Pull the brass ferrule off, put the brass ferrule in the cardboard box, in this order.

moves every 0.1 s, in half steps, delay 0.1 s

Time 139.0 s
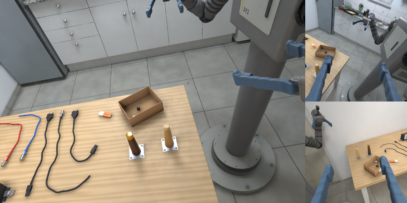C548 R494594459492525404401504509124e553640536 L545573340466541585590488542124e601623292

hold
L487506499498494496500
L467514502495486493495
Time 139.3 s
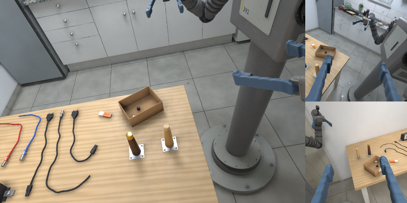C548 R494594459492525404401504509124e553640536 L545573340466541585590488542124e601623292

L439526502491478488500
L411536502488470484484
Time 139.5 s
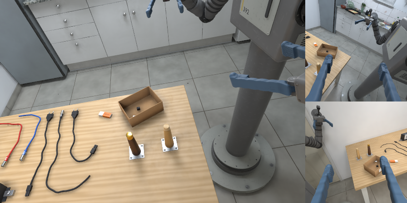C548 R494594459492525404401504509124e553640536 L541575341463544582587486547119e601622292

L393548501485464482500e481484489
L382556501483458481489e472482489
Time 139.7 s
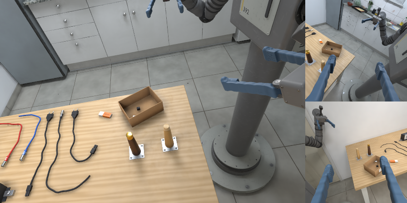C548 R494594459492525404401504509124e553640536 L535578341459548578583484553107e601621291

L375562500483456481500e466482487
L373564501483454481488e461478487
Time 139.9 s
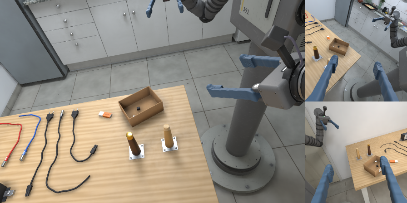C548 R494594459492525404401504509124e553640536 L525582341454554571576482563096e598620290

L373568501484454479500e454476487
L374570502481454480489e443474490
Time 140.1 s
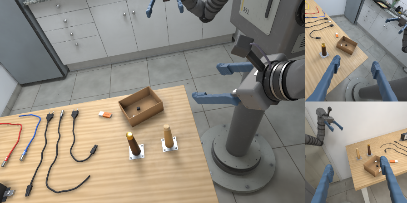C548 R494594459492525404401504509124e553640536 L515588341449560562566481572084e595618289

L377572501481456480500e432474493
L378572499481456480488e422476499
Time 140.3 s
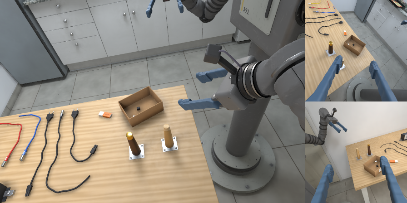C548 R494594459492525404401504509124e553640536 L503595342446567550553481583074e588614288

L380574500483456481500e415480507
L380576500483454481497e407482513
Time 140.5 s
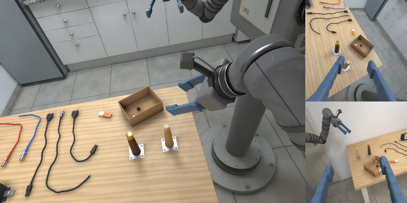C548 R494594459492525404401504509124e553640536 L493601342444572541542482589062e581613288

L382578501481454480500e406472515
L383580502481454480500e406456511
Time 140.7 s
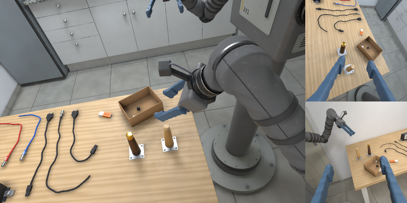C548 R494594459492525404401504509124e553640536 L483607342444577530529484594059e574611289

L386584501481456480500e406444511
L387586500481456480500e406438515
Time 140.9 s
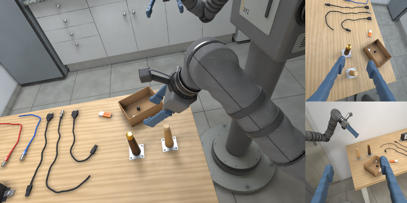C548 R494594459492525404401504509124e553640536 L474614342446582520517488598059e566607290

L395584498483458481500e406440522
L407580497482460483500e410444529
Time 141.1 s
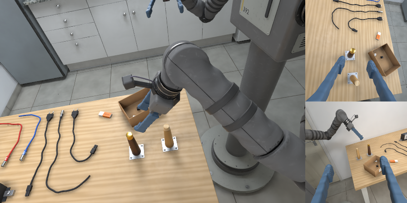C548 R494594459492525404401504509124e553640536 L465621343450586510505491600059e558602292

L426570497486464485500e420450530
L445556499488470489500e436458528
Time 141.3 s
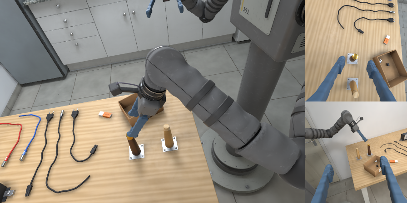C548 R494594459492525404401504509124e553640536 L458627343453588501494496600059e551597295

L464538498491478492500e457468519
hold
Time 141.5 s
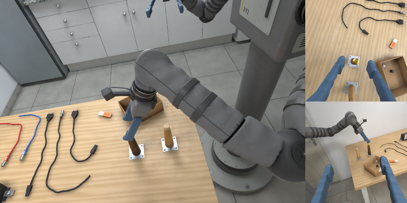C548 R494594459492525404401504509124e553640536 L455631343456590495486499599059e547594297

hold
hold
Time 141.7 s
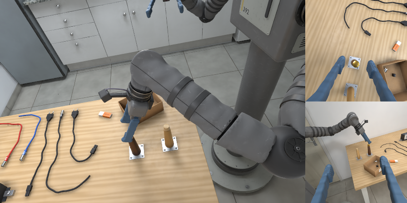C548 R494594459492525404401504509124e553640536 L454631343457590493485500599059e546594297

hold
L500504500500500500482
L501518503e504500498
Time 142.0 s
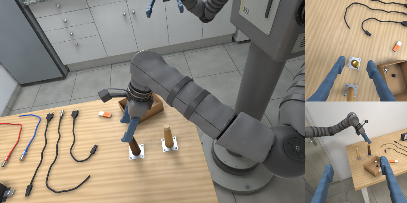C548 R494594459492525404401504509124e553640536 L454632342457590493484500599059e546593297

L501534503e505498496
L502544504e506496494
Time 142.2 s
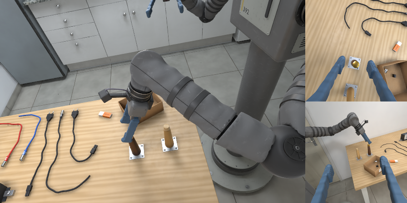C548 R494594459492525404401504509124e553640536 L454633343457590493484500599059e546593297

L501546503e507496492
L501538503e506494494
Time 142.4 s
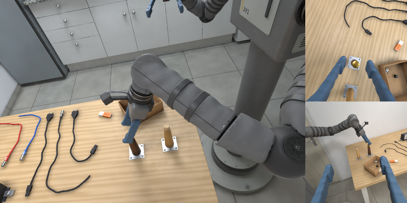C548 R494594459492525404401504509124e553640536 L454637343457590493484500599042e546593296

L500528500e503494495
hold
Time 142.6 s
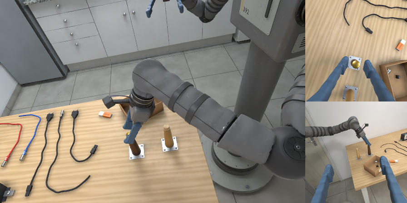C548 R494594459492525404401504509124e553640536 L454640343457590493484500599041e547592296

hold
L500502500
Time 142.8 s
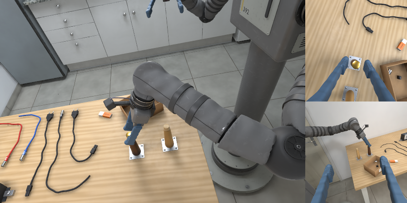C548 R494594459492525404401504509124e553640536 L454641343457590493484500599041e547592296

L500500500500500500460
L500500500500500500460
L500500500500500500460
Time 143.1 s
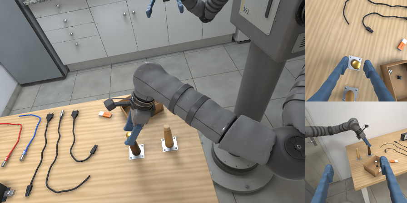C548 R494594459492525404401504509124e553640536 L454641343457590493484500599041e547592296

hold
L500500500500500500464
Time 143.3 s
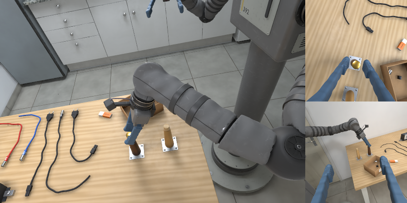C548 R494594459492525404401504509124e553640536 L454641343457590493484500599021e547592296

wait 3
L500494500
L500486500e498480496
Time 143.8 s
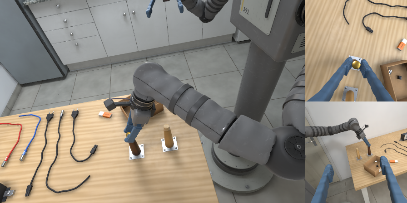C548 R494594459492525404401504509124e553640536 L454641343457590493484500599020e547592296

L500472500e495464493
L500460500e495458493
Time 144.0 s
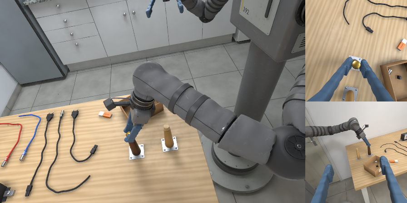C548 R494594459492525404401504509124e553640536 L454641343457590493484500599020e547592296

L500450500
L500450500
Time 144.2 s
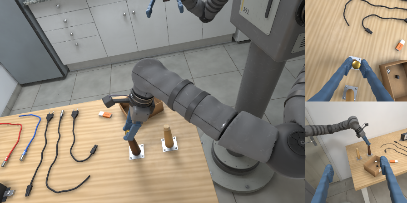C548 R494594459492525404401504509124e553640536 L454636343456590493484500599020e546587295

L502464501
hold
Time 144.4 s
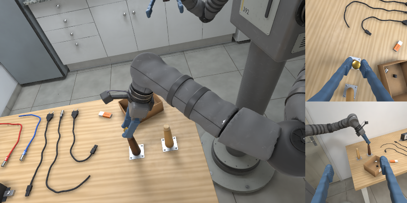C548 R494594459492525404401504509124e553640536 L454632343457590493484500599020e545584294

hold
hold
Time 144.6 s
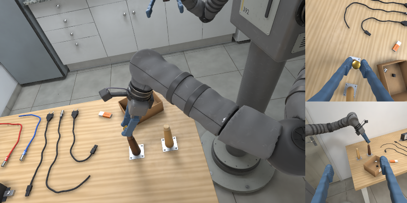C548 R494594459492525404401504509124e553640536 L454631343457590493484500599020e545584294

hold
L502498524500498500500
L506496550500496500500e475480516
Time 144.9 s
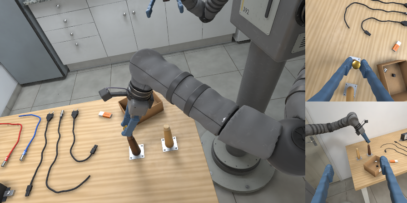C548 R494594459492525404401504509124e553640536 L454631343457590493484500599020e545584294

L511498585500494500500e456466528
L514502605500492500500e444456542
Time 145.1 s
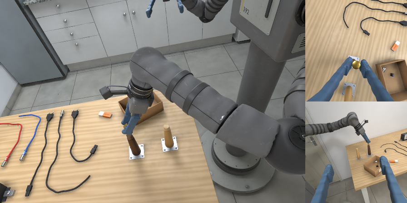C548 R494594459492525404401504509124e553640536 L454631346457590493484500599020e544583295

L516508620501492498500e435454553
L516516625501490498500e431456564
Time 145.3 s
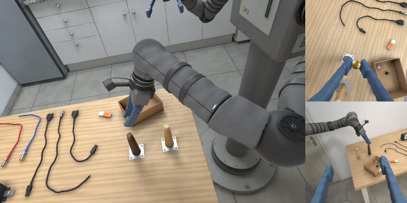C548 R494594459492525404401504509124e553640536 L456631354457590492482500598020e540580298

L517524623501490498500e431460571
L518532621500490500500e432464578
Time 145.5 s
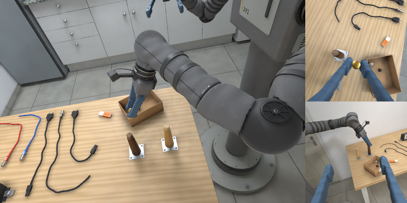C548 R494594459492525404401504509124e553640536 L457633367457590490478500598020e531575306

L516542617500490500500e435470585
L516552613500492500500e438480589
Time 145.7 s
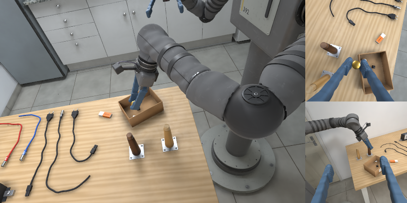C548 R494594459492525404401504509124e553640536 L459635377458590489475500597020e526572313

L515560603500492500500e445486588
L513564590500492500500e455498583
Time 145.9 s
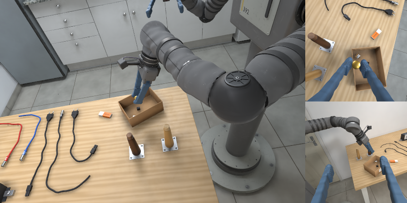C548 R494594459492525404401504509124e553640536 L460639384458590488473500596020e523571317

L510560568500492500500e466502568
L506550550e475500552
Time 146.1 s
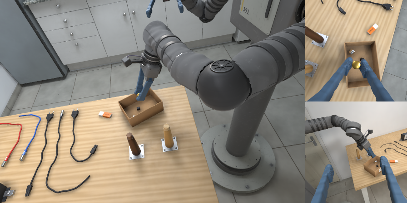C548 R494594459492525404401504509124e553640536 L461644391458590487471501596020e519570324

L503532527502496501500e488498530
hold
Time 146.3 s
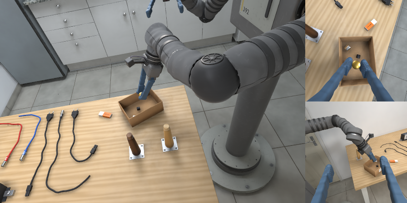C548 R494594459492525404401504509124e553640536 L462649397459590486469501595020e516570330

hold
hold
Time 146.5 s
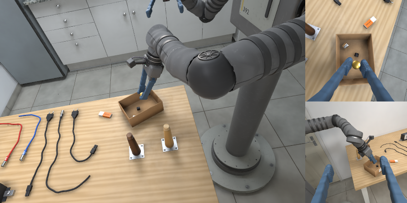C548 R494594459492525404401504509124e553640536 L462650398459590486468500595020e516570331

L500500500
hold
L500512500
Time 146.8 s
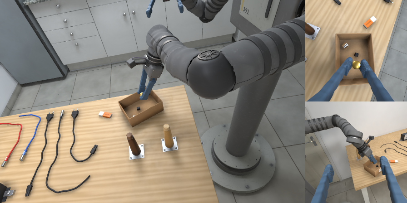C548 R494594459492525404401504509124e553640536 L462650398459590486468500595020e516570331

L501530503
L501554503
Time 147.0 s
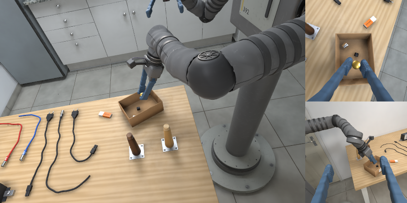C548 R494594459492525404401504509124e553640536 L462651398459590486468500595020e516571331

L501572505e495530516
L502576504e494526519
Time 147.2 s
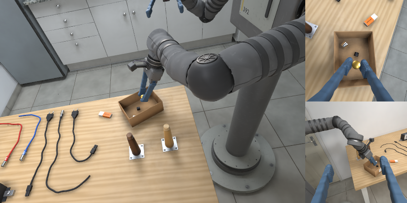C548 R494594459492525404401504509124e553640536 L462657398459590486468500595020e516574332

L501568503e495524516
L502554501
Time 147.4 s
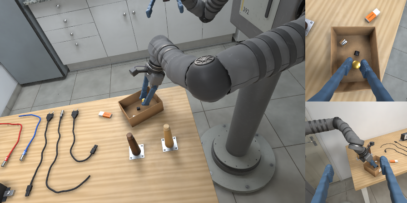C548 R494594459492525404401504509124e553640536 L462662398459590486468500595020e516575333

L500536500
L500520500
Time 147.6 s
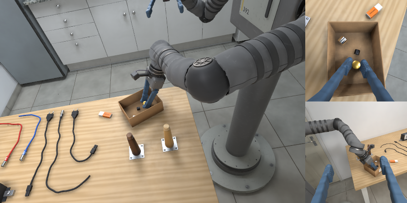C548 R494594459492525404401504509124e553640536 L462667398459590486468500595020e515578334

hold
hold
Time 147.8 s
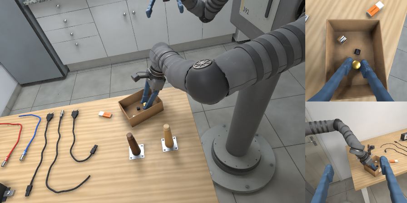C548 R494594459492525404401504509124e553640536 L462668399459590486468500595020e515579334

hold
L500502500500500500512
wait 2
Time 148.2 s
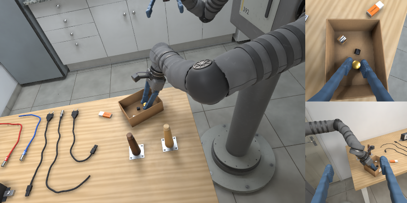C548 R494594459492525404401504509124e553640536 L462668399458590486468500595020e515579334

hold
L500502500
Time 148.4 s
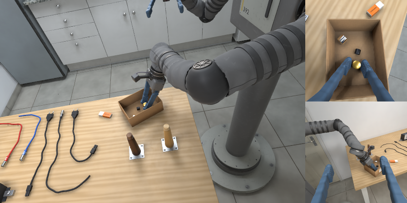C548 R494594459492525404401504509124e553640536 L462668399458590486468500595032e515579334

hold
L500498500
